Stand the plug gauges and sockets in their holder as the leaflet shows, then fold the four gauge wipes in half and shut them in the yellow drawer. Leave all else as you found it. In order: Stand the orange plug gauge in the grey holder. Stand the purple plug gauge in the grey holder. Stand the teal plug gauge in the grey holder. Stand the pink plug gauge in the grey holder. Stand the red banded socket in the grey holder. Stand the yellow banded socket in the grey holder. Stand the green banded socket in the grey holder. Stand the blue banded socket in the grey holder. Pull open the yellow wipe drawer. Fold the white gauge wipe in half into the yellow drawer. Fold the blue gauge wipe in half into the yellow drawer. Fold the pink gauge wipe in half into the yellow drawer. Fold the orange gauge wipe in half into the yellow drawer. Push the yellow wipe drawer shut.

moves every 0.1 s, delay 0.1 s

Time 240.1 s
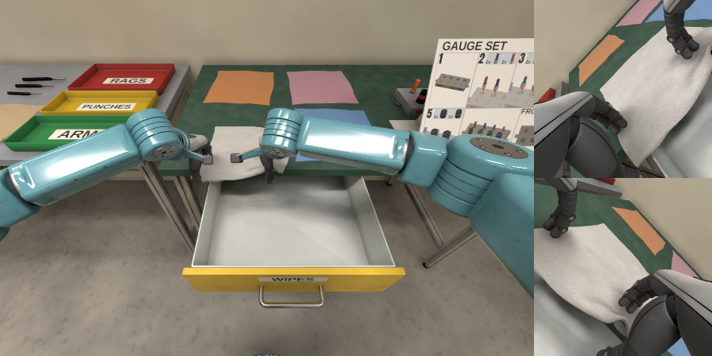C549 R500609354500600500491500600068t515505624i521588626m504589625e571556300 L458609352500600500492500400069t515495624i521411625m504411626e397564283 E500549

hold
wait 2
R501494500501500500500t500502500i500498500m500497500 L500494501501500500500t500498500i500503500m500503500
R501487501503500500500t500505500m500499500 L500488501503500500500t500494500m500501499
R501484501504500500500t500502500i500499500m500498500e504490502 L501484501504500499500t500498500m500502500
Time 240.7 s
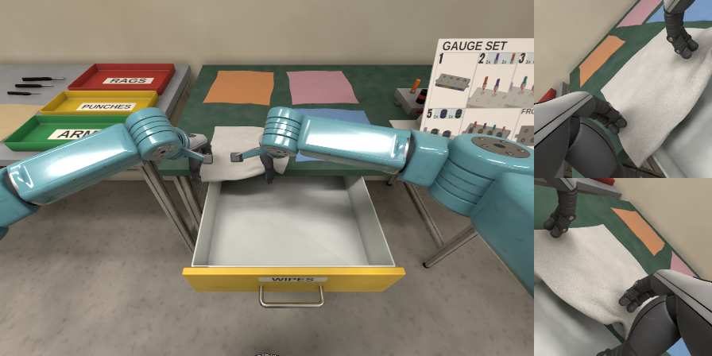C549 R501607354500600502491498600066t515506624i521587626m504588625e571556300 L458607352500600502492502400066t515493624i521413625m504412625e397563283 E500549

R502485502504500500500t500505500i500498500 L501485502504500499500t500495500i500503500m500502500
R507490507505500501500t501513500i500492500m500495500 L504490509505500500500t501487500i499509500m500505500
R512494513506500501500t500504500i500496500 L508495516507500500500t500495500i500505500
R515498516507500501500t500504500i500496500m500495500 L511497520508500499500t500496500i500505500m500505500
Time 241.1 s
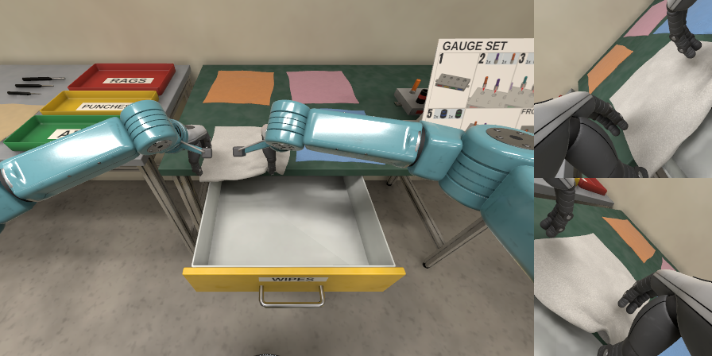C549 R503602357499600509491491599052t515516625i521582626m504584625e575553300 L459602356501600510492510401051t516484624i521420625m504416625e398563284 E500549

R515498516508500500500t500503500i500495500m500495500 L510498520508500499500t500497500i500505500m500505500e511501507
R516498516508501500500t500503500m500495500 L510498520508499500500t500497500m500505500e511500507
R516498516508501501500t500503500i500495500m500495500 L510498520508499500500t500497500i500505500m500505500
R516499516508501501500t500503500i500494500m500495500 L511498520508500499500t500497500i500505500m500505500
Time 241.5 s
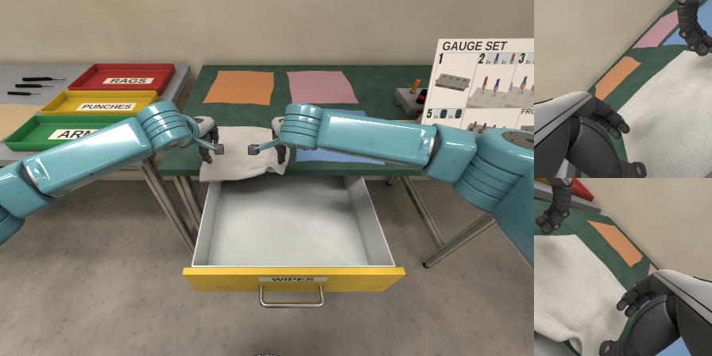C549 R510601364498598520492480598045t515518624i521577626m504578625e579554299 L464601365501598521493521402044t515482624i521425625m504422625e402564287 E500549

R515499516509500501500t500504500i500494500m500495500 L510498520508500499500t500497500i500505500m500505500
R516498516509500500500t500504500i500494500m500495500 L510498519509500499500t500496500i500505500m500505500
R516498516508500500500t500504500i500494500m500495500 L510498519509499499500t500496500i500505500m500505500
R516498516508501501500t500504500i500494500m500495500 L510498520508499499500t500496500i500505500m500505500
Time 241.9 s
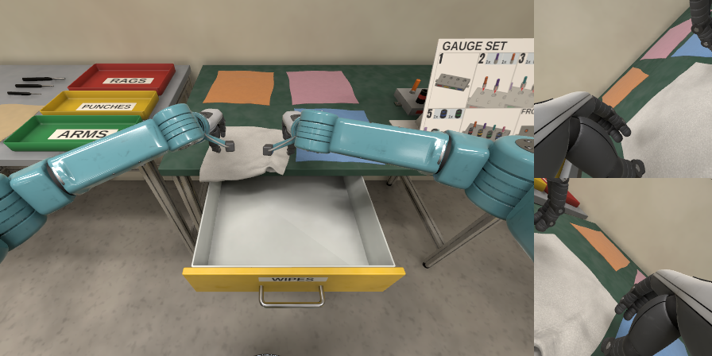C549 R516600372498595532492468594034t515522625i521569626m504572625e584555297 L468600374502595532494532405033t515478624i521431625m504429625e408566289 E500549

R514499515507501501500t500504500i500494500m500495500e508501497 L510498519508500500500t500496500i500505500m500505500
R509499509505500501500t500505500i500494500m500495500 L506499512t500496500i500505500m500505500
Rt500505500i500494500m500495500 L502500504502500500500t500496500i500505500m500505500
R500500500t500505500i500494500m500495500 Lt500496500i500505500m500505500
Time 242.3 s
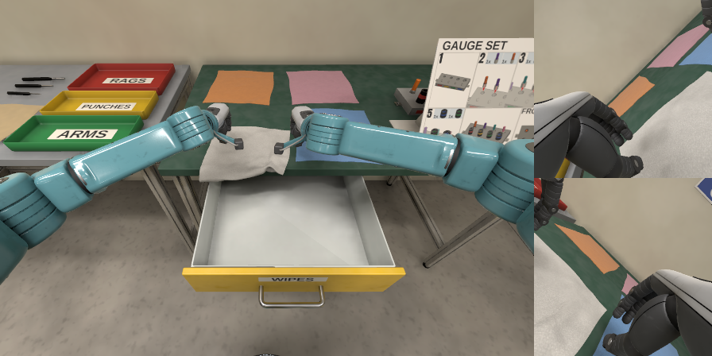C549 R520600376497592539493461592022t515527625i521562626m504566625e586556296 L470600379502592539494539408023t516473624i521437625m504435625e412567291 E500549

Rt500505500i500493500m500495500 Lt500495500i500505500m500505500
Rt500505500i500493500m500495500 Lt499495500i500506500m500505500
Rt500505500i500493500m500495500 Lt499495500i500506500m500505500
Rt499505500i500494499m500495500 Lt500495500i500506500m500505500
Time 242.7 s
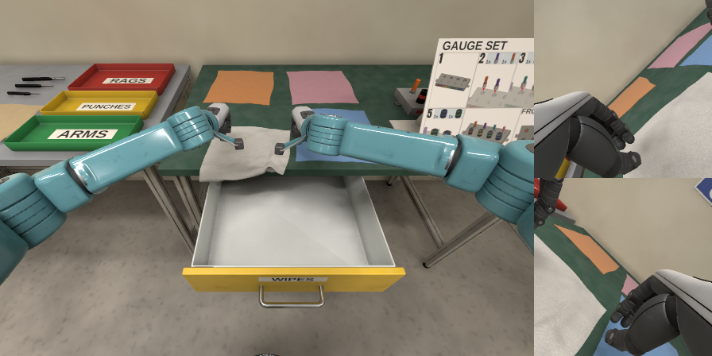C549 R520600376497592539493461592009t516533625i521554626m504559626e586556296 L471600379502592539494539408011t515468624i521444626m504441625e411567290 E500549

Rt499505500m500495500 Lt500495500i500506500m500505500 B506505500
Rt500505500m500494500 Lt500495500m500505500 B517514500
Rt500506500m500494500 Lt500495500m500505500 B525521500
Rt500506499 Lt500495500m500504500 B524520500
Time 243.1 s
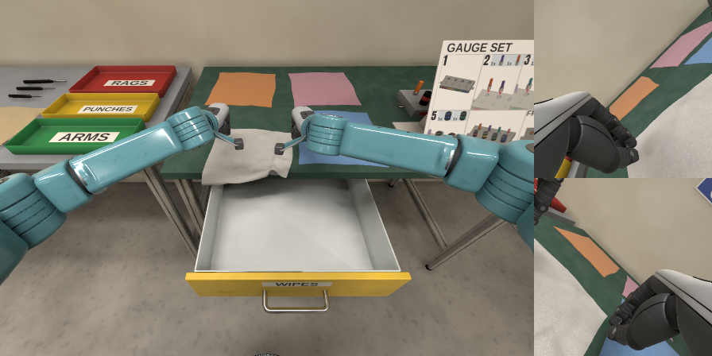C549 R520600376497592539493461592000t515539625i521550625m504553626e586556296 L470600379502592539494539408000t515462625i521449626m504447625e411567290 E500549

Rt501512496i499493498m500496498 Lt500495500m500501500 B514511500
Rt502520492i498487495m501494497 Lt501488496i499508497m500504498
Rt501510496i499492497m500497498 Lt502483493i499512495m500506497
Rt501502499i500497499m500501500 Lt501491496i500507497m500503498
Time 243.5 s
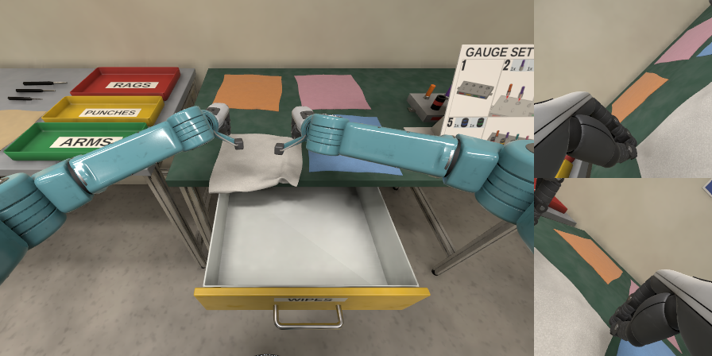C549 R520600376497592539493461592000t514543624i520550626m504549625e586556297 L470599379502592539494539408000t514457624i521450626m504451624e411567291 E500549

Ri501498499m500501500 Lt501498499i500502499m500500501
Rt501502499 Lm500500501
Rm500499500 Lt501498499
hold
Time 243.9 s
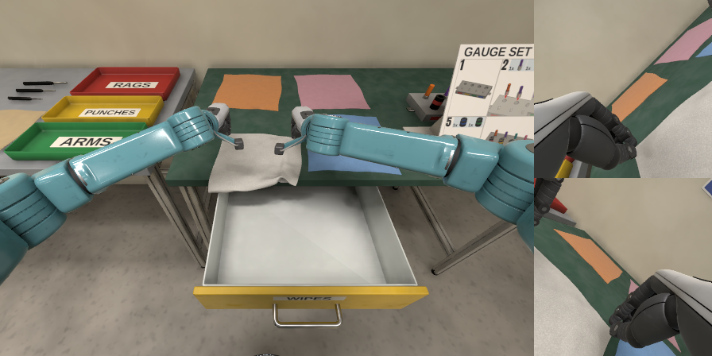C549 R520600376497592539493461592000t514541624i522551625m504550625e586556296 L471600379502592539494539408000t515459624i521449626m504451625e411567290 E500549

Lm500500499
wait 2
R500507505506500500500 L500507506506500500500
R500515509511500501500 L501515512511500499500
R499520511513500501500 L501521514513500499500
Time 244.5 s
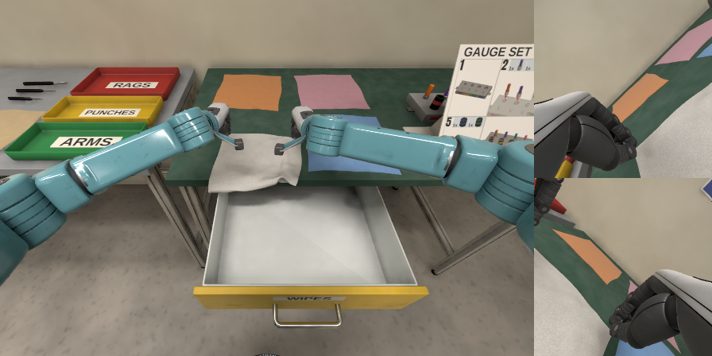C549 R520602377497590544493456590000t514541624i522551625m504550625e586559296 L471601381502590544494544410000t515459624i521449626m504450625e413570290 E500549

R499518510513500501500 L501518513513500499500
R500514506509500500500 L501514507509500499500
R500509502 L501509502504500500500
R500506500 L500506500
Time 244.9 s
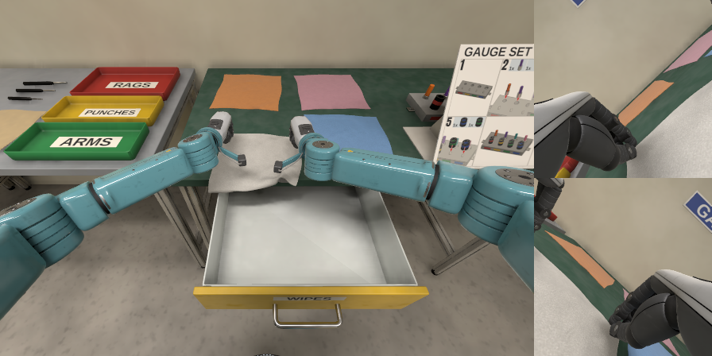C549 R520608381496583556493444582000t514541624i522551625m504550625e583566294 L471608386504583556495556417000t515459624i521449626m504450624e416576287 E500549

R500506500 L499506500
R500504500 L500504500
hold
Rt502512495i499489496m500497498 L500501500t501488495i499512495m501504498
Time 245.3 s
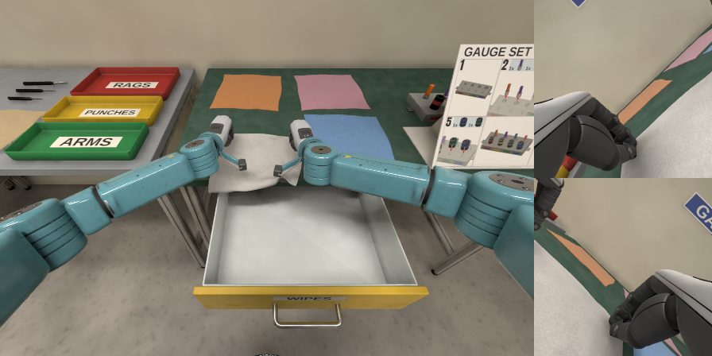C549 R520610381496583556493444582000t514542624i522551625m504550625e583567294 L471610386503582556495557418000t515459624i521449626m504450624e416577287 E500549

Rt503522490i498483492m501494496 Lt503478491i498519492m501507497
Rt504527488i497480491m501492496 Lt504473488i497522490m501508496
R500501500
Ri498480490 L500501500t505475488
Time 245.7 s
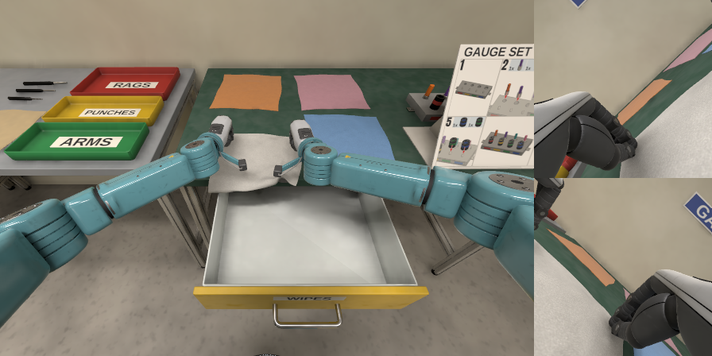C549 R520610381496583556493444582000t513545623i521549625m505549624e583567294 L471610386503583556495556418000t513456623i521452625m505451624e416577287 E500549

R499502503 L500502503
R499501509t503511495i499493496m500497498 L499501508
R499501514501500501500t502506497i500497498m499498499e491497504 L498501512501500500500
R499500516t504518491i498485493m500494496 L498501513
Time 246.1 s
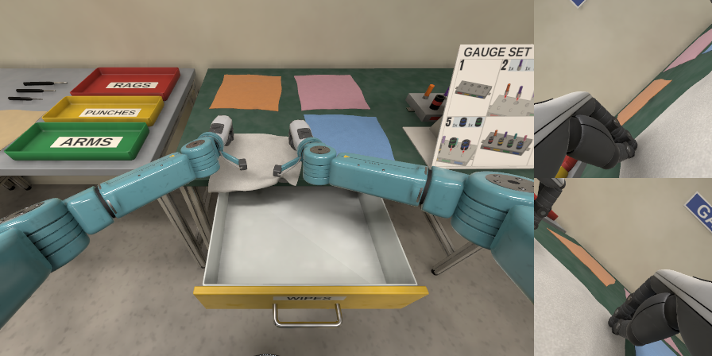C549 R520610384496582556493443582000t513545623i522550625m504550625e581567295 L471610388503582557495557418000t513456623i521452625m505451624e418577288 E500549

R498500516501500500500t504524488i497480491m501491496 L498501513501500500500
R498500516m501492496 L498501513
R498500515501500500500t506524489i498480490m501491495 L498501513501500500500
R499500515 L498501513
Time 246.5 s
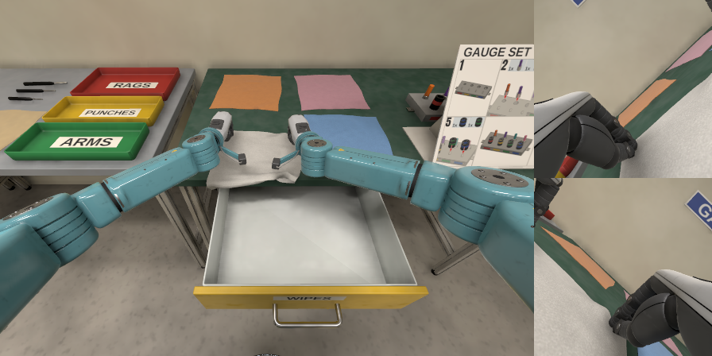C549 R519611390496582557493442582000t512546622i521548625m504550625e575567296 L470610393503582558495558418000t513456623i521453625m505451624e421576290 E500549

R499500516501500500500t504517492i498488494m500493497 L498501513501500500500
R498500516501500500500t505522488i497483491m500491495 L498501514
R498500515t505523489i496482491m501491495 L499501514501500500500
R498500515501500500500 L498501513
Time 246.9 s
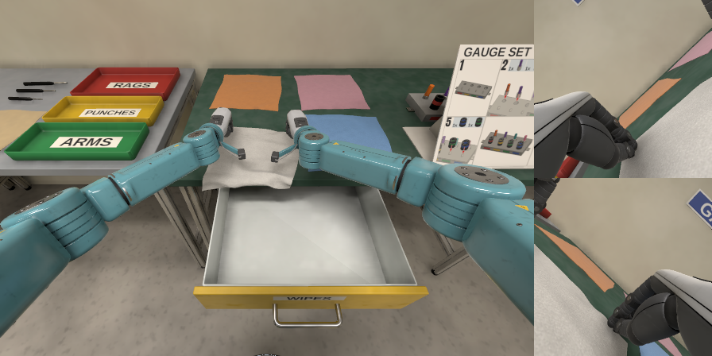C549 R518611397495581558493442581000t512549621i522546624m502549625e569566297 L469610398503581558495558419000t513456623i521453625m505451624e426574292 E500549

R499500515502500500500 L498501513501500500500
R499500515 L498501513502500500500
R499501515m501490495 L499501513
R498500516501500500500 L499501513
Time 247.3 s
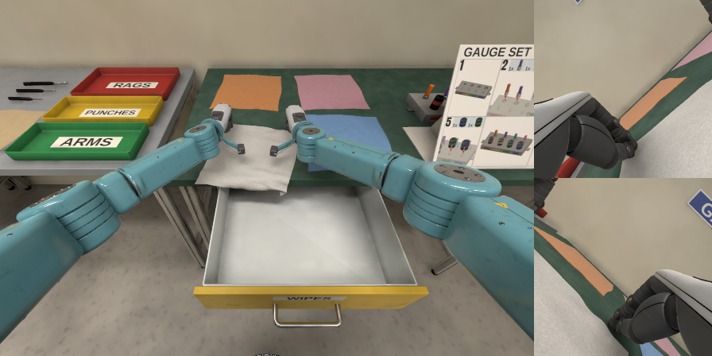C549 R518610403495580560493440580000t513549622i521545624m504550625e561566298 L469610404503580560495560420000t513456623i521453625m505451625e431573294 E500549

R498500513t503500500i499500500m501498499 L499501511
Rt502496501i501504501m501500500
Rt502496501i501504501m501500500
Rt501497501
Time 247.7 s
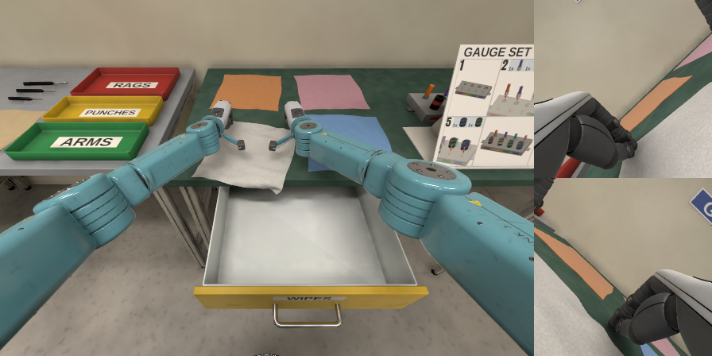C549 R517610407495580560493440579000t512547622i522547625m503551626e554565298 L468610407503580560495560420000t513456623i521453625m505451625e435571295 E500549

Rt501497500i501503501m500500499
R500501500m500500499
Ri502503501m499500500
Rt500499500m500499500
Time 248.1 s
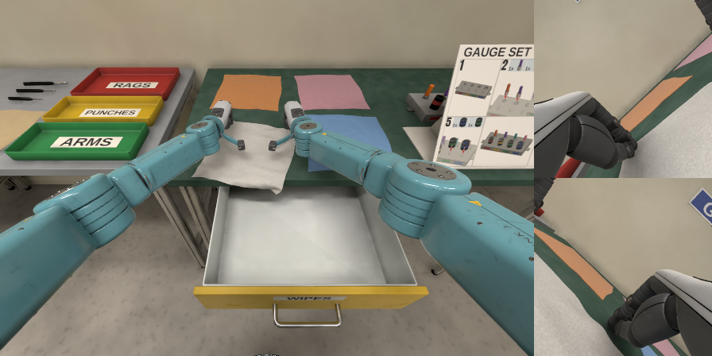C549 R517610407495580560493439579000t512546622i523547625m502551626e555565298 L468610407503580560495560420000t513456623i521453625m505451625e435571295 E500549

Rt500499500
hold
Rt500498500
Rm500500501
Rm500500501
Rm500501500
Rm500500499
hold
hold
Rt500499500m500499500
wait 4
Ri501503501
hold
Rm501499499
hold
hold
hold
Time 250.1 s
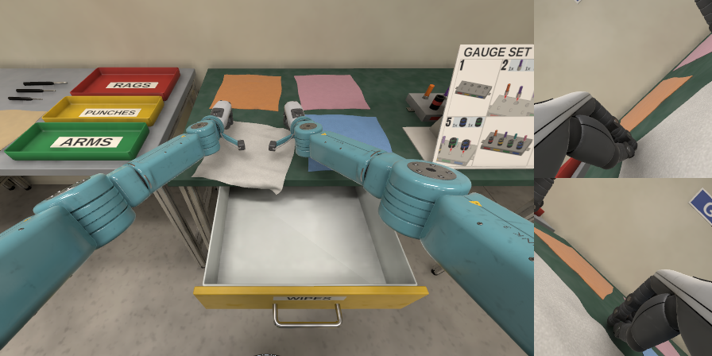C549 R517610407495580560493439579000t512545621i524549625m503552626e555565298 L468610407503580560495560420000t513456623i521453625m505451625e435571295 E500549

hold
hold
hold
Rt499499501
hold
Ri500501500
hold
Ri500501500
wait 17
Rm500499500
hold
hold
hold
hold
hold
hold
hold
hold
hold
hold
hold
Rm500499499
hold
hold
hold
hold
hold
hold
hold
R500495499499500500500t500498500i502505502 L499496499499500500500t505478489i498517491m500506496
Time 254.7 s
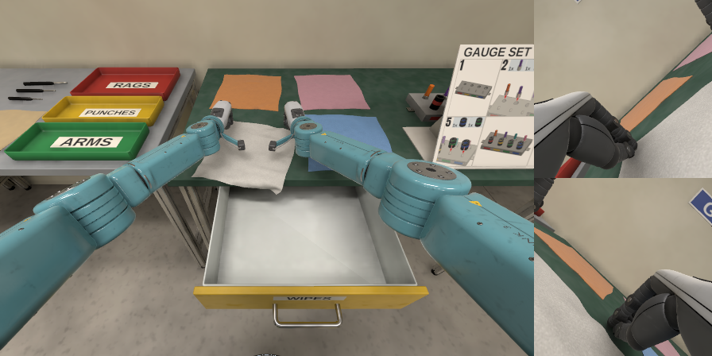C549 R517610407495580560493440579000t512544622i523547625m503551626e555565298 L468610407503580560495560420000t513456623i521453625m505451625e435571295 E500549

R500490497497500500500t500492500i502508502m500505500 L499491497498500500500t504491495i499505497m499499498e488493503
R500487496497500500500t500485501i501514502m499510501 L500487496497500500500t502508500i500490500m500489501
R500489495496500500500t499493501i500508501m500504500 L500488495496500500500t502505502i500491502m499495501
R499493491494502500500t500493501i499511501m501506500e513490504 L499492494495501500500t501510502i500491500m499492501
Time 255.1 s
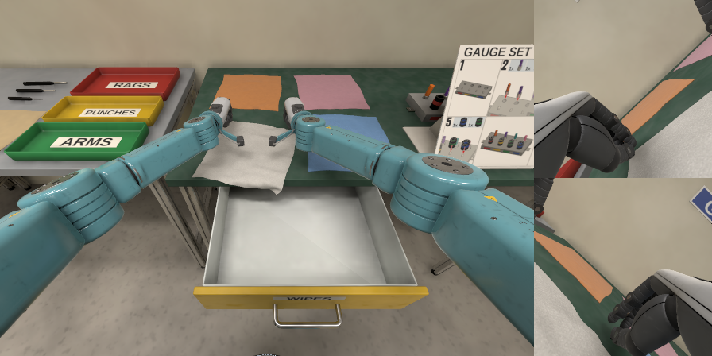C549 R517606405495582557494443582010t511533622i524557627m502559626e560563299 L468606405503582557495557418001t515460623i521445625m505444625e430568295 E500549

R498496487493503500500t501492501i499512500m501509500e513490503 L498495492493502501500t501512501i500489500m499490500
R497497484492504500500t502486501i499515500m501513500 L497497490492502501500t500516500i500485499m500487500
R497497484492504501500t502484501i499515499m501513500 L498497490492502501500t500518500i500483500m500486500
R497498484491504501500t501483501i499516499m500514500 L498499489491502501500t500518500i500482500m500485500
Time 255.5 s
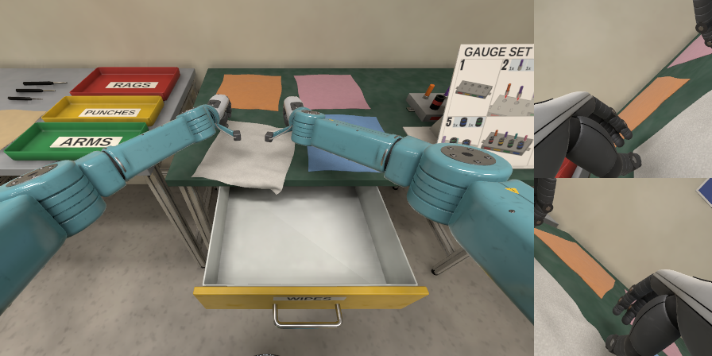C549 R516605399498588548498452588036t513521624i523573627m504571626e565559300 L468605401504588548492548413032t515476624i521429625m504431625e424565296 E500549

R497499484491504501500t501482500i499517499m500516500 L497498490491502501500t500518500i500483500m500483500
R497498484492504500500t501483500i499517499m500518500 L498498490492502501500t500518500i500483500m500481501
R497498484492504500500m500515499 L498498490492502501500t500513500i500488500m500485500
R497497484492504501500 L498497490492502501500
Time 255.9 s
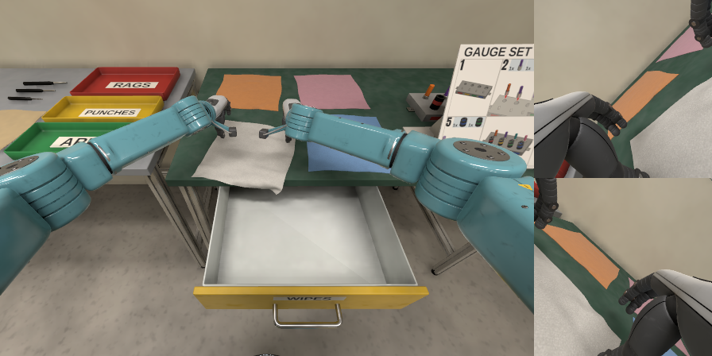C549 R515604391500593537504463593076t514501624i522593626m504591626e567558300 L466604396503593537489537408075t515498624i521408626m504409626e420561296 E500549

R497498484491504501500t501498500i499501500m500503499 L497498490492503501500
R497498484491504500500 L497498490492502501500
R497498484492503500500e500492502 L498498490491502502500
R497498484492504501500 L498498490491502501500
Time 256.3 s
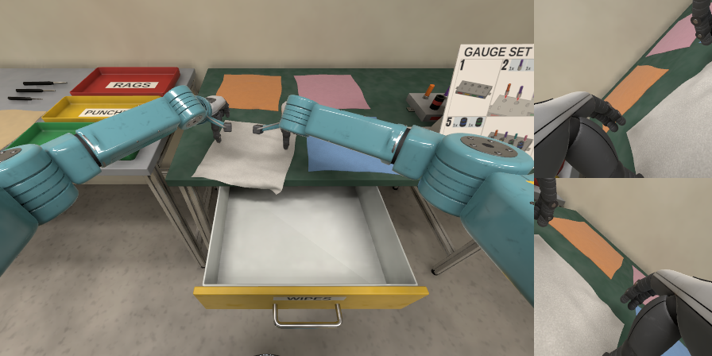C549 R514604384500597526509474596081t515499624i521594626m504594625e568556301 L466604391503597526485526405080t515501624i521406626m504406625e418558296 E500549

R498498485492504501500 L497498490492502501500
R497498485491504500500 L497498490492502501500
R497498484491504500500 L498498490492502501500
R497498484492504501500 L498498490492502501500
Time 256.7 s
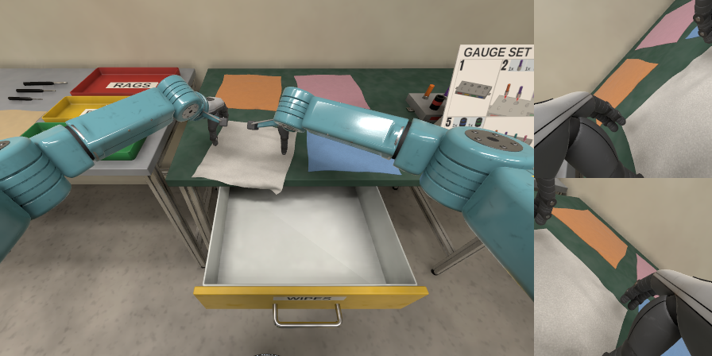C549 R513603377501599514515486598081t515499624i521594626m504594625e567554301 L464603387502599514482515403080t515501624i521406626m504406625e417555297 E500549

R497499484492504501500 L498498490492502501500
R497499485492504500500 L498498490492502501500e499491502
R497498485492503500500 L498499491492502501500
R499499490495502500500 L498499494495502501500
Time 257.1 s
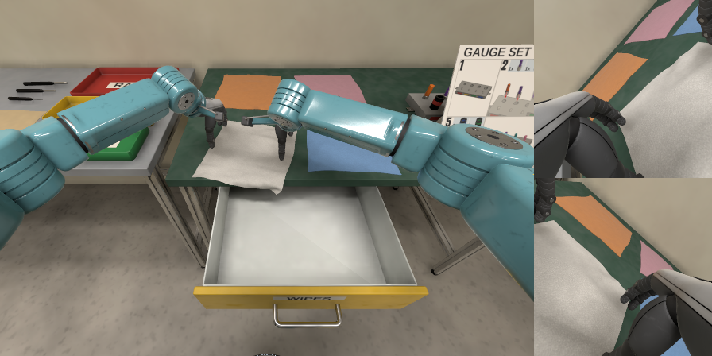C549 R512602370500600503521497598081t515499624i521594626m504594625e566553301 L463602382501600503479503402080t515501624i521406626m504406625e416552297 E500549

R500500497
L500500500
hold
hold
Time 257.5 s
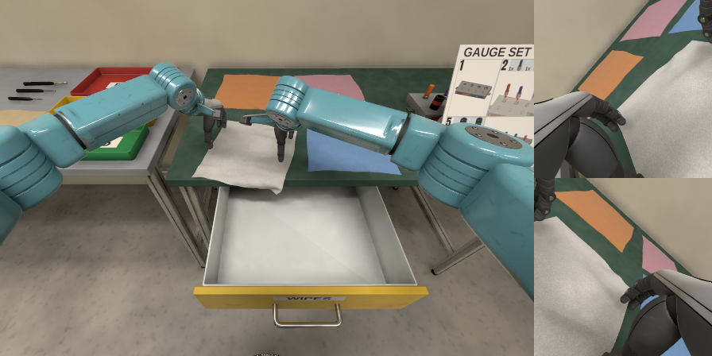C549 R512602369501600501521498598081t515499624i521594626m504594625e566553301 L463602382500600502478502402080t515501624i521406626m504406625e416552297 E500549

R501506500 L501506500
R501513501 L501513500
R501517502 L501517500
R500516501 L500516500
R500511501 L500512500
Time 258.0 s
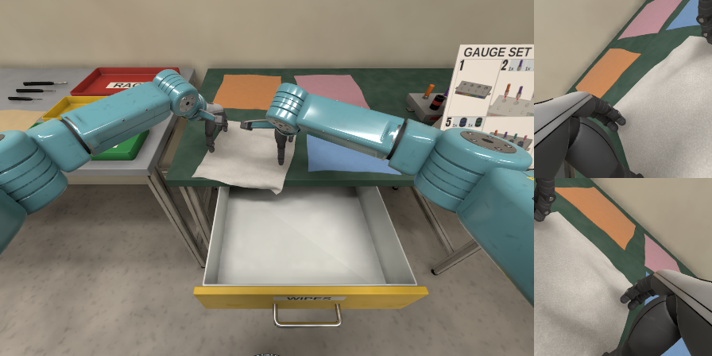C549 R512607370501600501522499598081t515499624i521594626m504594625e565556301 L464607382500600501478501402080t515501624i521406626m504406625e417555297 E500549

R500507500 L500507500
R500505500 L500505500
R500505500 L499504500
L500503500
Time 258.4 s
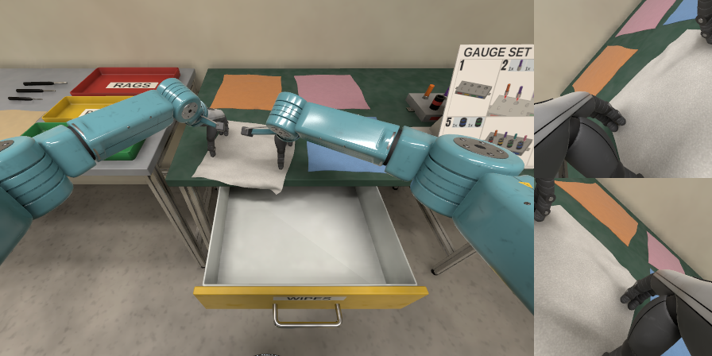C549 R512611370501600502521498598081t515499624i521594626m504594625e565557301 L464610382500600502478502402080t515501624i521406626m504406625e418556297 E500549

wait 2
Rt500503501i500498500m500498501 Lt500498500i500502500m500502500
Rt500505501i500499500m500498500 Lt500495500
Rt500510501i500496500m500497500 Lt501489501i500506501m500504500
Rt501516501i500493501m500495500 Lt501485501i500508501m500506500
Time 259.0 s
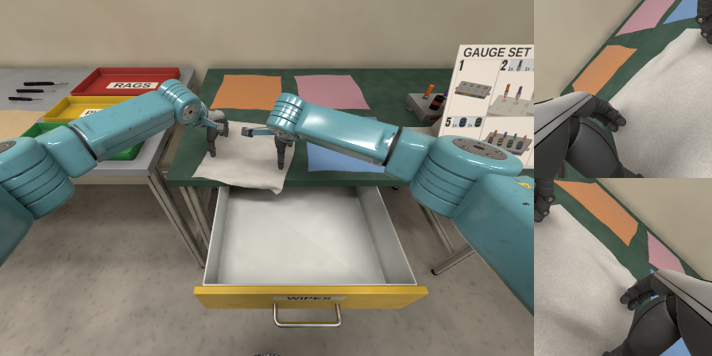C549 R512611370501600501521498598078t515500625i521593626m504593625e565557301 L464611382500600501478501402077t515499624i521409626m504406625e418556297 E500549

Rt501521500i500490501m500494500 Lt501484500i500508500m500506500
Rt501526498i500487500m500492499 Lt501482500i500508500m500505500
Rt501521498m500493499 Lt501485499i500506499m500505500
Rt501515498i500493499m500493500 Lt501490499m500505500
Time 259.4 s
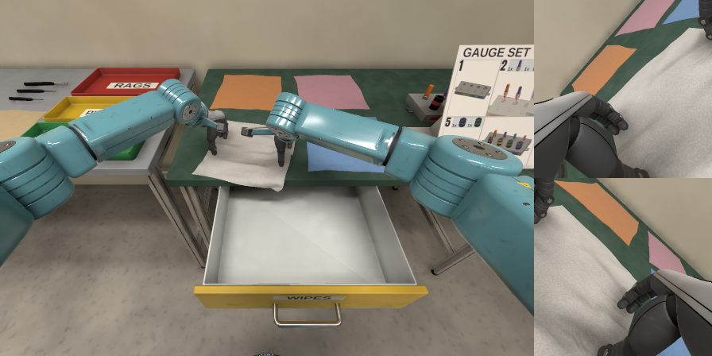C549 R512610370500600501521499598048t515519624i521579626m504584624e565557301 L464610382500600501478501402057t515488625i521418626m504414625e418556297 E500549

Rt501506499i500498499 Lt501494499m500503500
Rt500496501i500503500m500500501 Lt501500500i500497500m501500500
Rt500487501i500509500m500505501 Lt500506500i500494500m500497500
Rt500485500i500510500m500506500 Lt500507500i500493500
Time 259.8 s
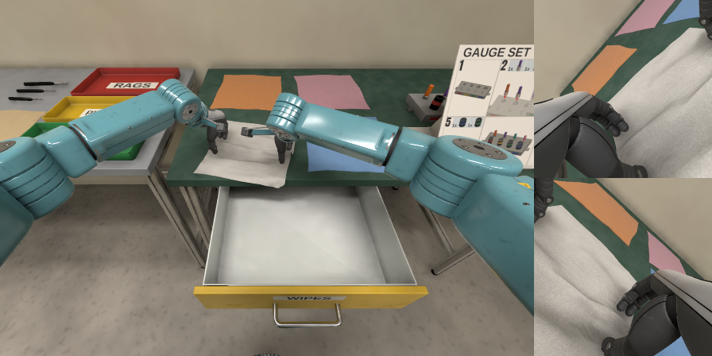C549 R512610370500600502521498598047t516520624i521581626m504582625e565557301 L464610382500600501478501402056t515487624i521417625m504415625e418556297 E500549

Rt499484500m500505500 Lt500508500m500497500
Rt499484500 Lt500508500
Rt499486500 Lt500508500
Rt500488499 Lt501508500
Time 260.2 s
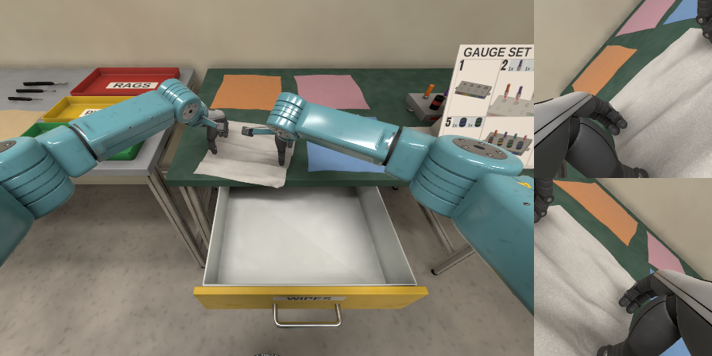C549 R512610370500600502522498598064t515508625i521587625m504587625e565557301 L464610382500600502478502402063t515491624i521413625m504413625e418556297 E500549

Rt500490499 Lt501508500
Lt501508500
Rt500503500i500498500m500498500 Lt500499500i500501500m500501500
Rt500506500 Lt500493500i500504500m500502500
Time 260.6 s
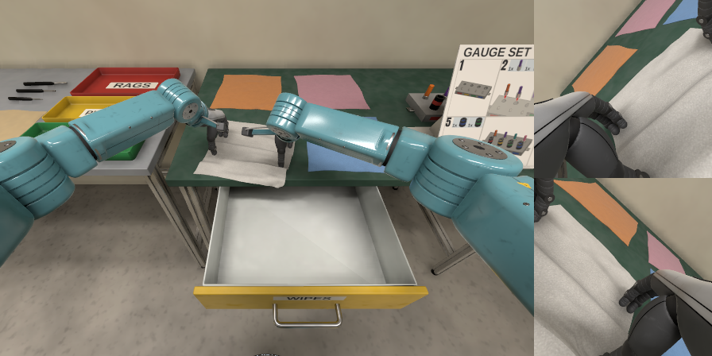C549 R512611370501600502522498598071t515501624i521587625m504587625e565557301 L464610382500600502478502402066t515493624i521413625m504413625e418556297 E500549

Rt500507500 Lt501487499i500508500m500504500
Rt500503501m501499500 Lt501484499i500509500m500505500
Rt501510501i500494500m501496500 Lt501487499
Rt501517500i500489500m500494500 Lm500504500
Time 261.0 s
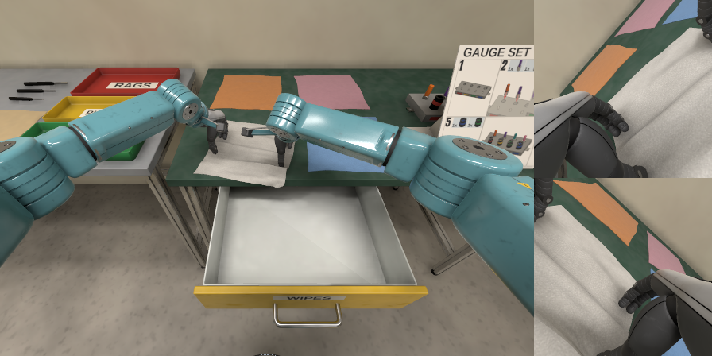C549 R512610370501600502521498598066t515504624i521584625m504586625e565557301 L464610382500600501478501402049t515483624i521422625m504417625e418556297 E500549

Rt502526498i500485499m500491499 Lt500496500
Rt502528496i500485497m500490498 Lt500501500i500498500m500501500
Rt501520497i500490498m500491499 Lt500506500i500496500m500499500
Rt499491501i500509501m500501501 Lt500507500i500495500
